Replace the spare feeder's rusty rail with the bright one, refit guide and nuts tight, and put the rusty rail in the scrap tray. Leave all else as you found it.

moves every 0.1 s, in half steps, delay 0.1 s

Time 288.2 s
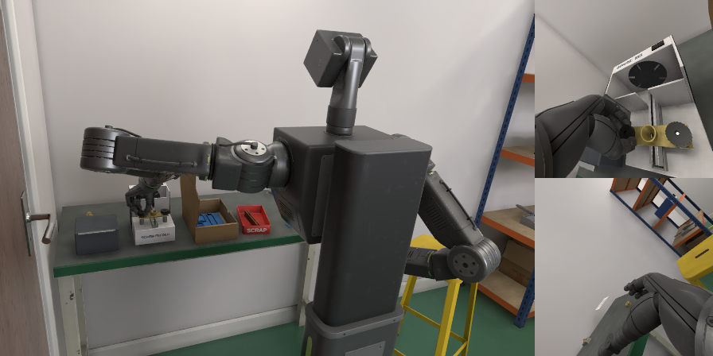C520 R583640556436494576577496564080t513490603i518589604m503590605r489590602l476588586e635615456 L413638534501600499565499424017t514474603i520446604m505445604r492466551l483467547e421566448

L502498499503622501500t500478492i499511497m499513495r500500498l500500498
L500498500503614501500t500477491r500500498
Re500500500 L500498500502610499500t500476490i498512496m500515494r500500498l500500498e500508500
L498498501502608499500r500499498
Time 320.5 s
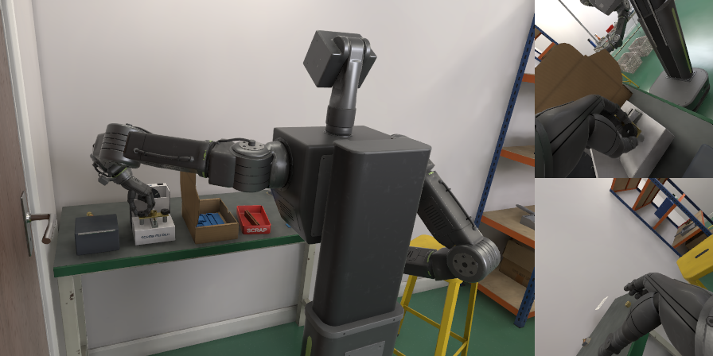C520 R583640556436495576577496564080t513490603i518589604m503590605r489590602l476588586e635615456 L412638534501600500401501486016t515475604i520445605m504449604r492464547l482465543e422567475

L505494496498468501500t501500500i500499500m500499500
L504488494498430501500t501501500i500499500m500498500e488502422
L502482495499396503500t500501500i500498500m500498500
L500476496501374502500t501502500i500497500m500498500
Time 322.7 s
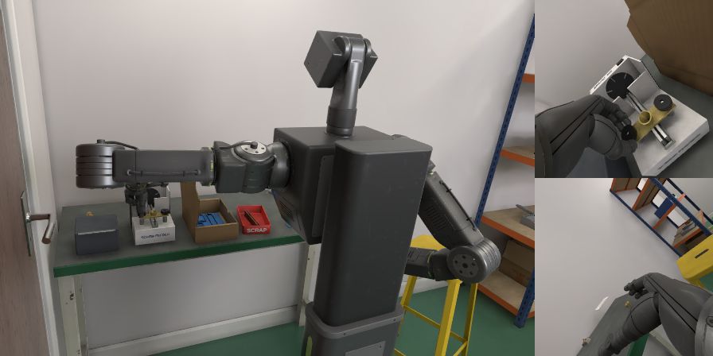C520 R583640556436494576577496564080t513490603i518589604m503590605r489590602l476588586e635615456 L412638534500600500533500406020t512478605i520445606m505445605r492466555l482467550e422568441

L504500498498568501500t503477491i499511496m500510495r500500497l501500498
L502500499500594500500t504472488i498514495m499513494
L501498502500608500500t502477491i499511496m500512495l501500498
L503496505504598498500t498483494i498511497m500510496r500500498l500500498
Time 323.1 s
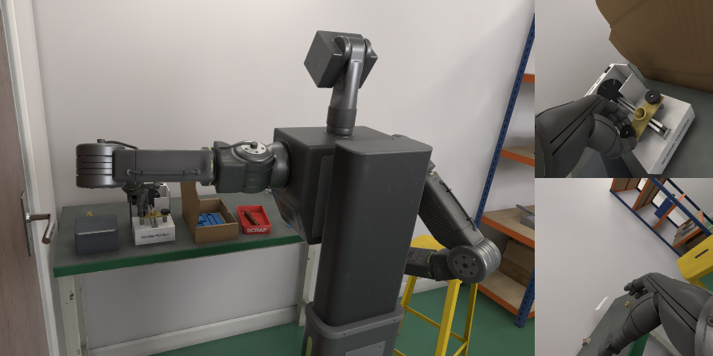C520 R583640556436494576577496564080t513490603i518589604m503590605r489590602l476588586e635615456 L412638533500600499494499400015t517474604i520446605m504446604r492466553l483467548e421568444

L504496505504564500500t494484494m500508497r500500498
Lt492482494r500500498l500500498
Lt491481493r500500498
L504496500500502500500t490480493r500500498l500499498
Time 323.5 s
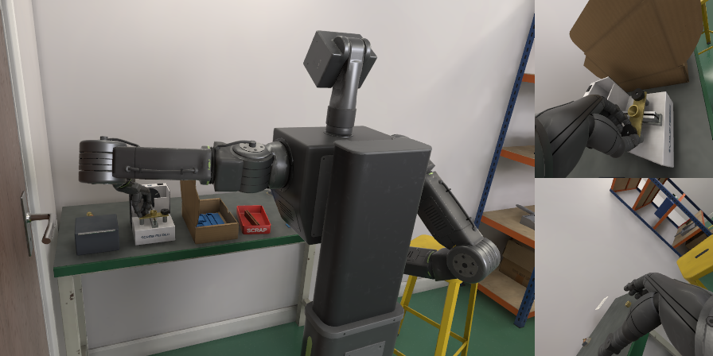C520 R583640556436495576577496564080t513490603i518589604m503590605r489590602l476588586e635615456 L412638534500600500460501408015t520475604i519446605m504449604r492466551l482467546e421568448

Lt489481493m501505498r500500498
Lt488483494i500510497r500499498l500499498
Lt488484494i500509497m501504498
Lt494491498i500505499m500502499
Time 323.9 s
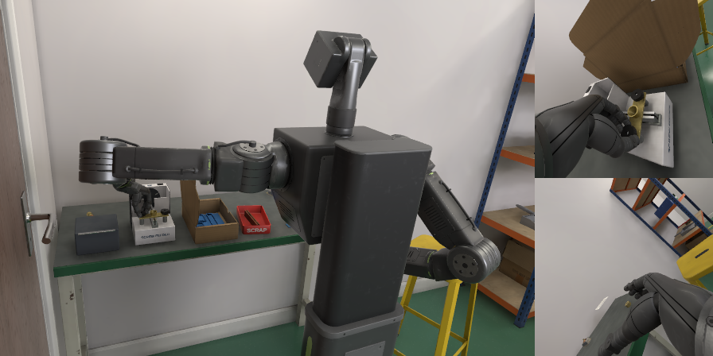C520 R583640556436494576577496564080t513490603i518589604m503590605r489590602l476588586e635615456 L412638534501600500460501408016t518476604i520446605m504448604r492466548l482466543e421568448

Lt500499500i499500500m500501500r500501501l500500501
Lt501500500i499499500m499500500r500501501
L503498501t501501500i499498500m500499500
Lt500501500i500497500m500498500
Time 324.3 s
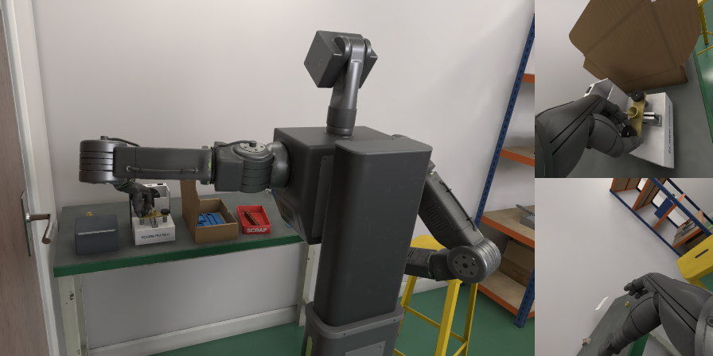C520 R583640556436494576577496564080t513490603i518589604m503590605r489590602l476588586e635615456 L412638534501600500459501409019t520478605i519445605m504447605r492466549l482466544e421568448

Lt500502500i500497500m500497500
Lt499501499
Lt499501499
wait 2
L502488499
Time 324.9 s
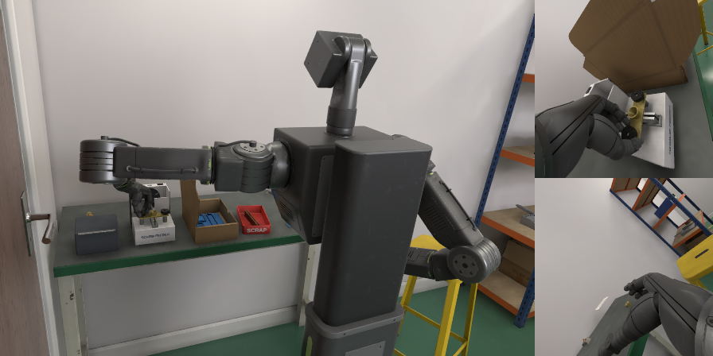C520 R583640556436494576577496564080t513490603i518589604m503590605r489590602l476588586e635615456 L412638534501600500459501409024t519479604i519442605m504445605r492466549l482466544e421568448

L504468498
L509442491504492503500
L522418481511478510500t498500501m500499500r500500502l500501502
L536404468518462516500t496500501i501500500m501498500r500500503
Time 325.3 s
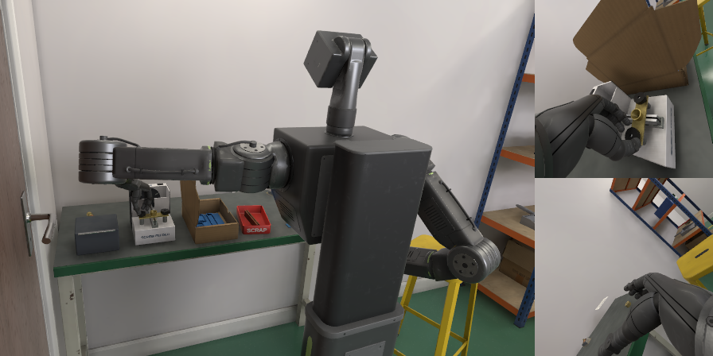C520 R583640556436495576577496564080t513490603i518589604m503590605r489590602l476588586e635615456 L413632534500600501461501408024t519479604i519442605m504445605r492466549l482466544e422568442

L548392460525450519500t495500500l501502503
L552386456529444520500t496500500m501498500
L553388458533444518500r500500502l501501502
L546400461532450516500
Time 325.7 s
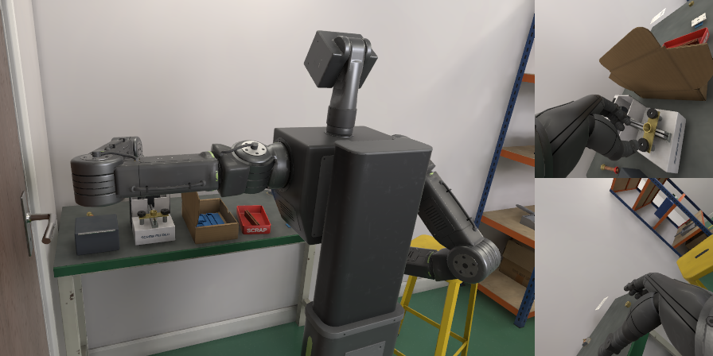C520 R583640556436494576577496564080t513490603i518589604m503590605r489590602l476588586e635615456 L421611526484598515493514401025t514480604i520442605m505442605r492467552l482468548e429572423

L537422471526460512500t499500500r500500502l500500501
L525448482517474508500
L514474491508486503500r500500502l500500501
hold
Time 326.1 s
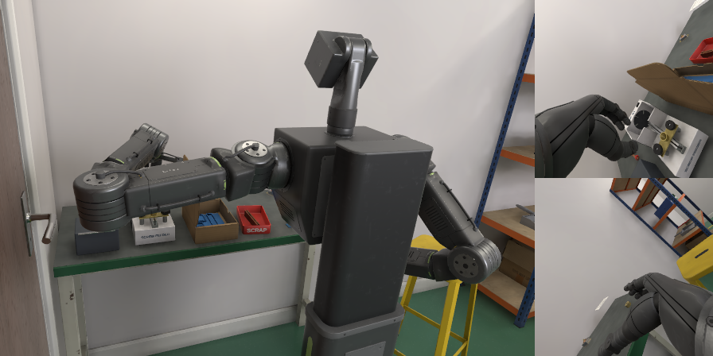C520 R583640556436494576577496564080t513490603i518589604m503590605r489590602l476588586e635615456 L425601522475594524509526404025t513480604i520442605m505442605r492467554l482468549e433575416

Ll500499501
hold
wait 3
L504500503
hold
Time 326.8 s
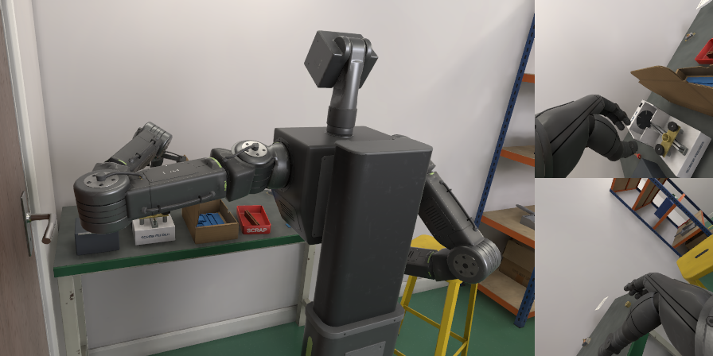C520 R583640556436494576577496564080t513490603i518589604m503590605r489590602l476588586e635615456 L425600522475594524510527404025t513480604i520442605m505442605r492467555l482467550e433575416

hold
L501500502
hold
hold
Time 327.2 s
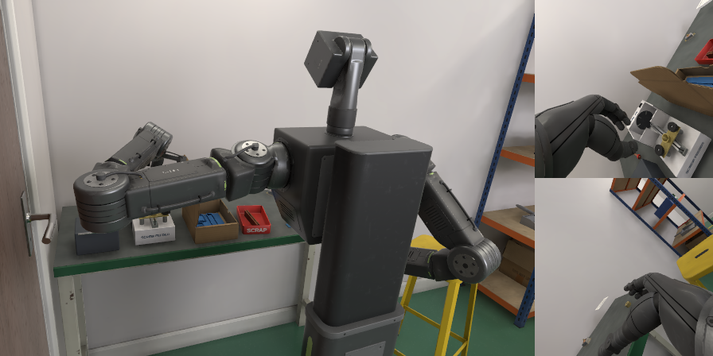C520 R583640556436494576577496564080t513490603i518589604m503590605r489590602l476588586e635615456 L426600522475594524510527404025t513480604i520442605m505442605r492467555l482467550e433575416

hold
hold
hold
hold
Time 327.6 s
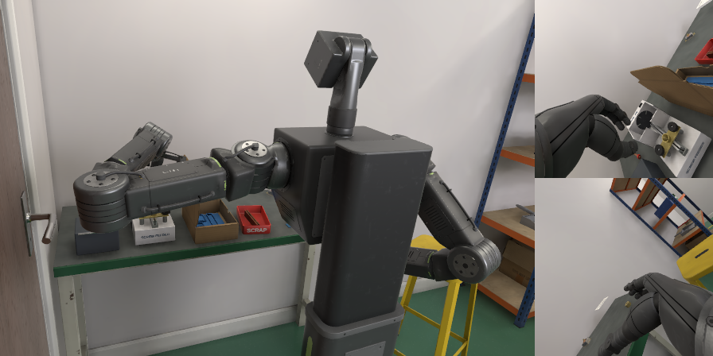C520 R583640556436494576577496564080t513490603i518589604m503590605r489590602l476588586e635615456 L425601522475594524510527404025t513480604i520442605m505442605r492467555l482467550e433575416

hold
hold
hold
hold
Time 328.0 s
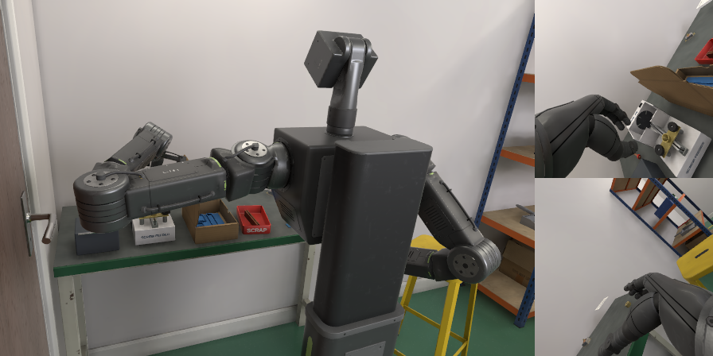C520 R583640556436494576577496564080t513490603i518589604m503590605r489590602l476588586e635615456 L425601522475594524510527404025t513480604i520442605m505442605r492467555l482467550e433575416

done
